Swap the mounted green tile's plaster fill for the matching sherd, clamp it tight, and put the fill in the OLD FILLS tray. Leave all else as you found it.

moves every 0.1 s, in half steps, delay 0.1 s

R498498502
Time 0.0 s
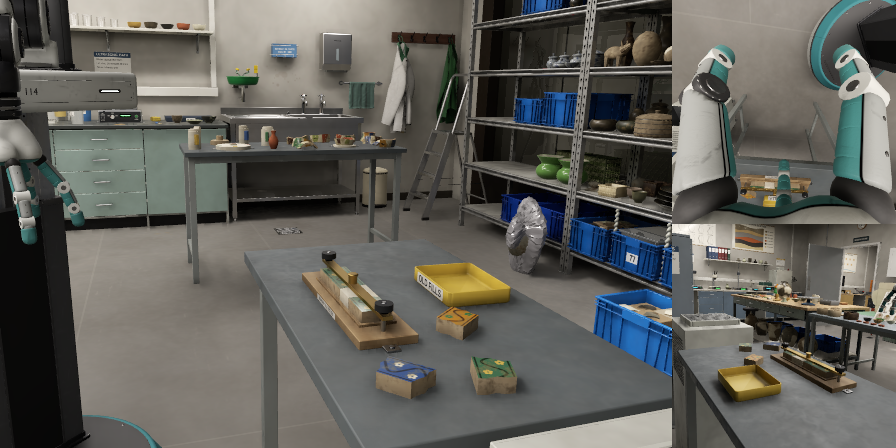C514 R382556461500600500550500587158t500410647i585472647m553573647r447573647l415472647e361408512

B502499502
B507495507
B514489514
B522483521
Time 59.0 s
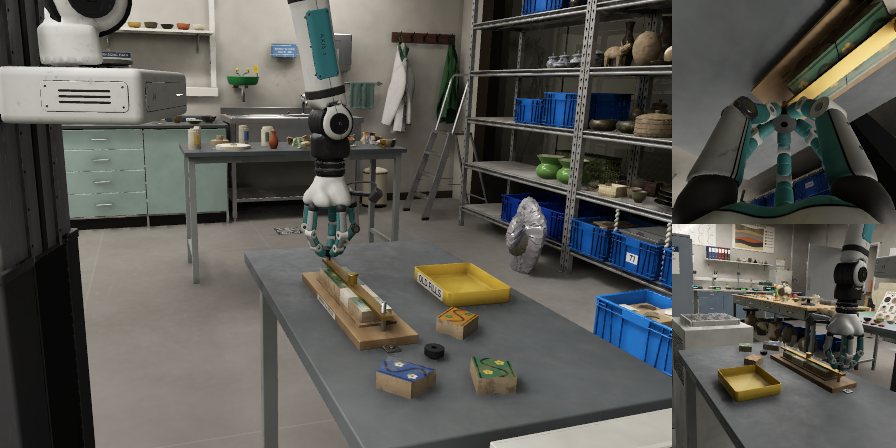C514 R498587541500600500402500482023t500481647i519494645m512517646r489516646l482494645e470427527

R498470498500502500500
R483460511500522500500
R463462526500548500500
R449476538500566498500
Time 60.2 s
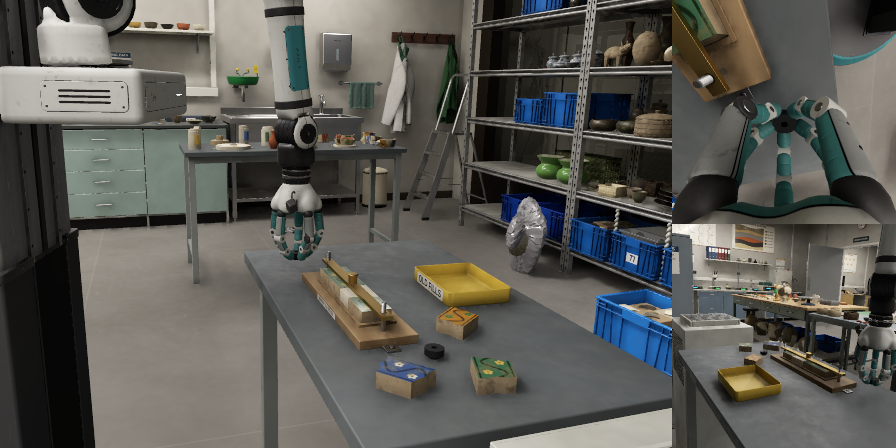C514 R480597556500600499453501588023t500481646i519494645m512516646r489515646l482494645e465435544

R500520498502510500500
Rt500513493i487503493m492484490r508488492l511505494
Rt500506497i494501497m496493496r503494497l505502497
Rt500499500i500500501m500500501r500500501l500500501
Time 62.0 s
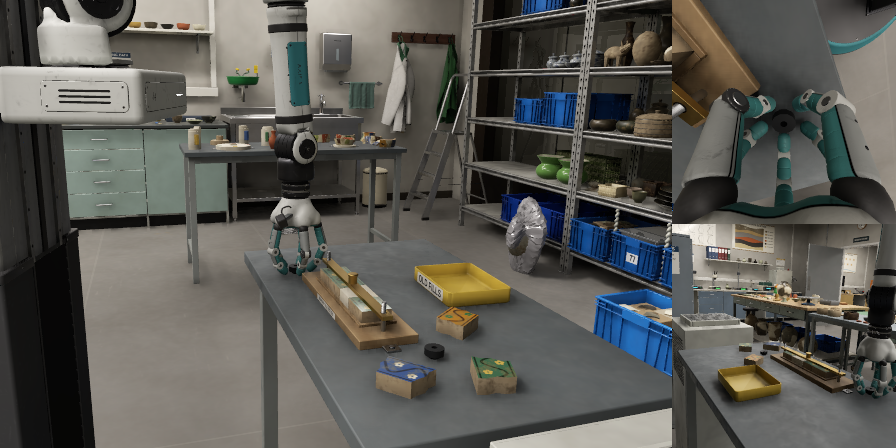C514 R480599556500600499463501593043t500470646i528491647m518524646r483524647l472491647e465436544

R514414472500556500500t500501499i498501499m499499499r501498499l502500499
R532424443500574500500t500505498i492503497m496494497r505493497l508503497
R548444414500586500500t500501500i499500500m500499500r501499500l501501500
R557468396500594500500t500505499i494502498m496494498r504494498l506502498
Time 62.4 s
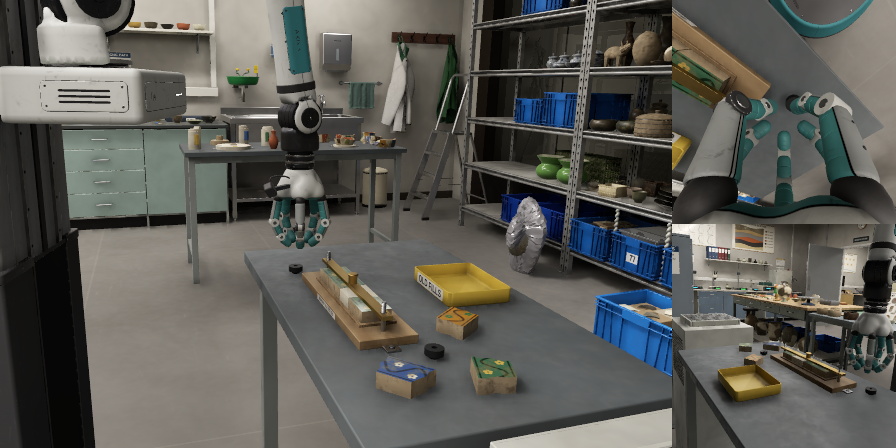C514 R485582547500600500511500599031t500476645i522493645m514520645r487518645l478493645e463420529

R560486392500596500500t500508497i490503495m493491496r507491495l510503495
R562496391498594500500t500498501i502499501m501501501r498503501l498499501
R561498394498590500500
R556502400500578500500
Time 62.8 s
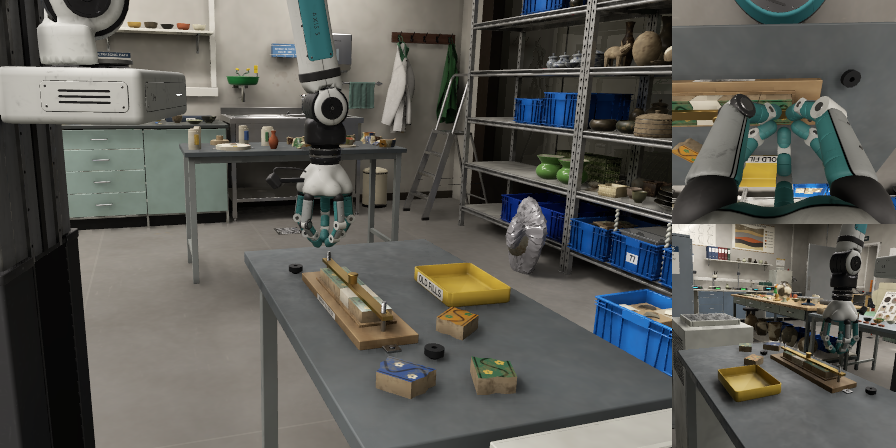C514 R497579527500600500568500574018t500481644i516495643m510514643r491513643l484495643e468419516

R547506412500562500500
R535510436498542498500
R520514460498524498500
R509510482
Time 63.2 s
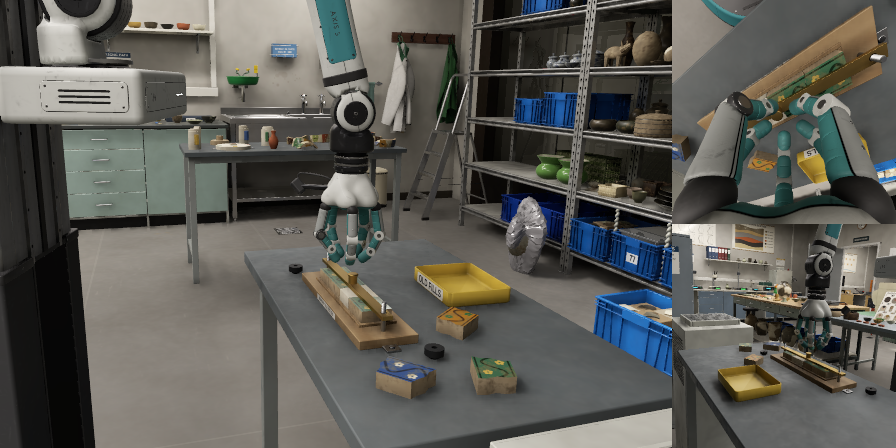C514 R508581507500600500595500532033t500475647i523492646m515519646r486520647l477492646e474423502

R501504494500502500500
hold
hold
hold
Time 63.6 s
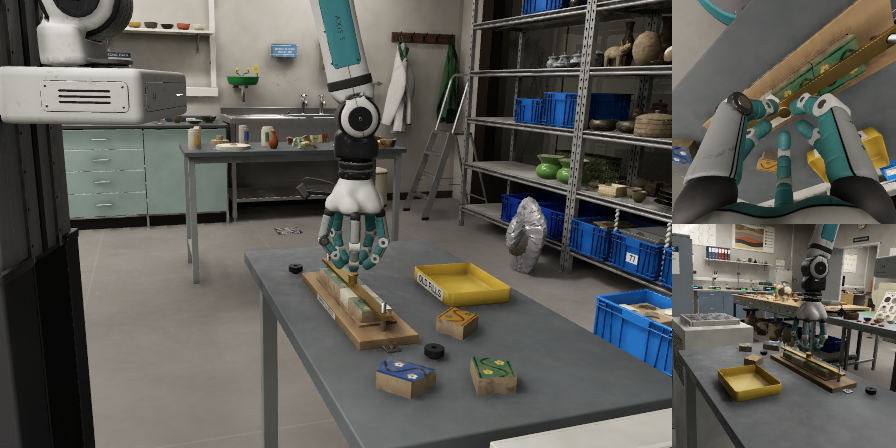C514 R509582506500600500596500529034t500475647i523492646m515520646r486520647l477492646e475423502

hold
hold
R500512500
R500526500
R498530498
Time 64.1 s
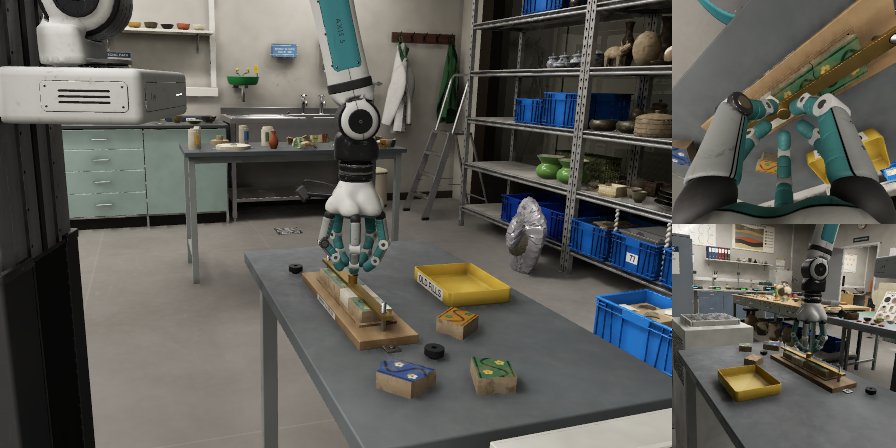C514 R509584506500600500596500529034t500475647i523492646m515520646r486520647l477492646e475424502

R498526498
R498516498
hold
hold
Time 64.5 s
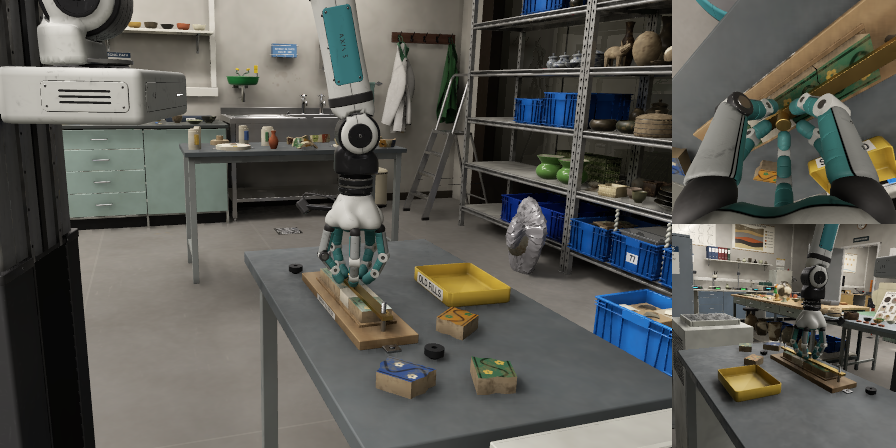C514 R509589506500600500596500529034t500475647i523492646m515520646r486520647l477492646e478429502

Rt500502500i499501500m499500500r501499500l501500500
Rt500505500i496502500m497497500r503496500l504501500
hold
Rt500505500i496501500r503496500l504502500
Rt500505500i495501500m498496500r503496500l504502500
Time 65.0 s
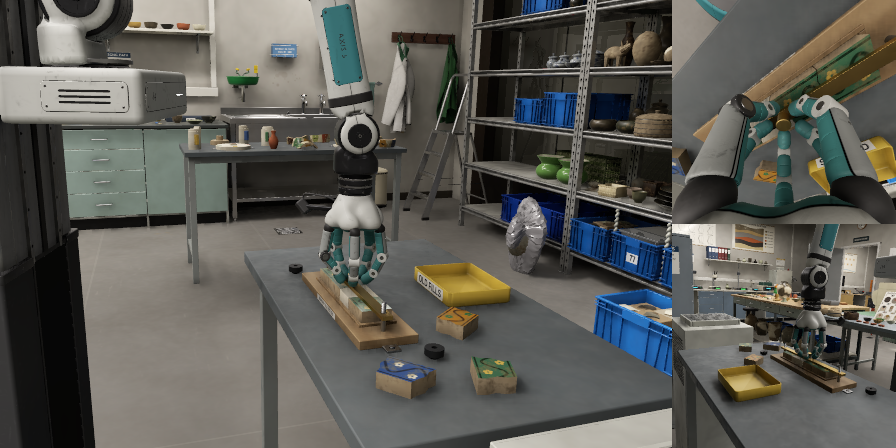C514 R509589506500600500596500529027t500479647i521494646m513518646r487518647l479493646e478429502

Rt500505500m498497500r503496500l504502500
Rt500505500i495501500m498497500r503496500l505501500
Rt500505500i495502500m497496500r503495500l505501500
Rt500505500i495502500r503495500l505501500
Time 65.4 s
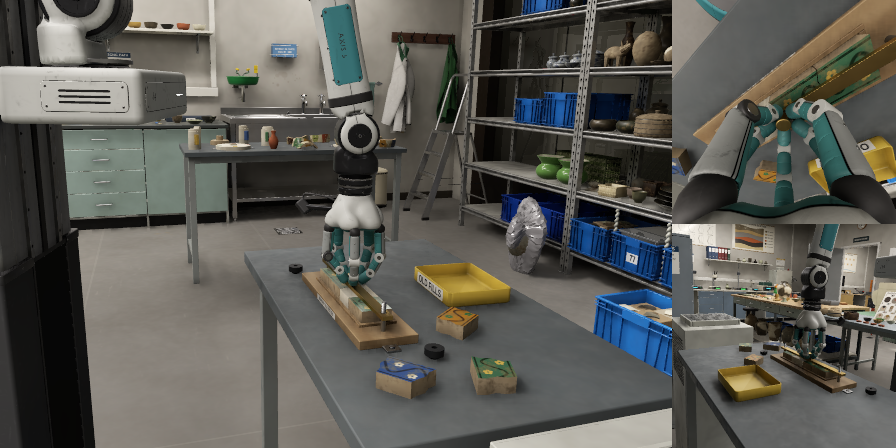C514 R509589506500600500596500529018t500484647i516495647m511514646r490514647l484495647e478429502

Rt500499500i495502500m497496501r500499500l505502500
Rt500499499i499500499m498498500l500500499
Rt500508495i490503494m495493495r507490493l509503494
Rt500515492i482506488m490486488r512483488l518506488
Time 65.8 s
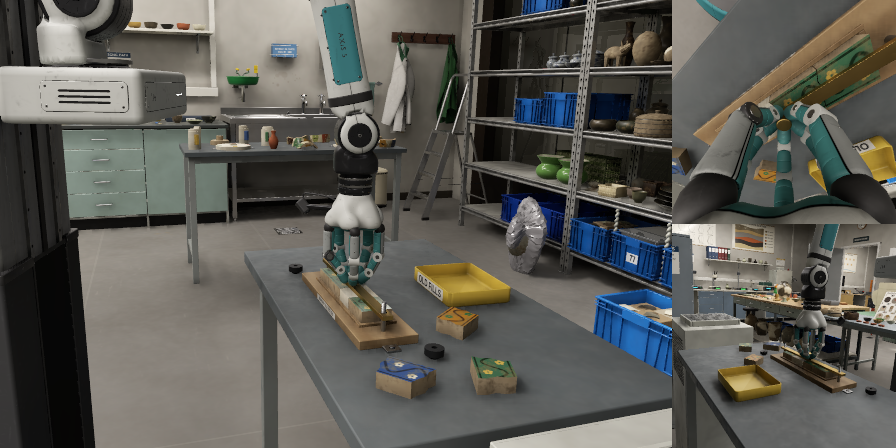C514 R509589506500600500596500529014t500485647i513496648m509512648r491513648l486495648e478429502

Rt500517491i479507486m488484486r514481485l521507486
Rt500513493i483506489m490487490r511484489l517506490
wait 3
R500496498
hold
